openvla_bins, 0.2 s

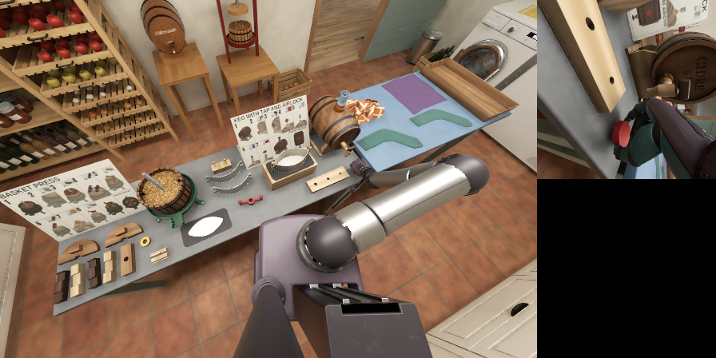R 505 -50 1014, 50 10 86, -51 -77 38, 27, tips 15 17 124, 16 75 125, 6 44 69, -9 40 61, -21 39 55. Base. Camera 912, 0 -45 -89

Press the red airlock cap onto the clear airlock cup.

128 117 99 128 127 126 33 128 128 128 128 128 128 128 128 126 128 128 126 128 128 127 128 128 128
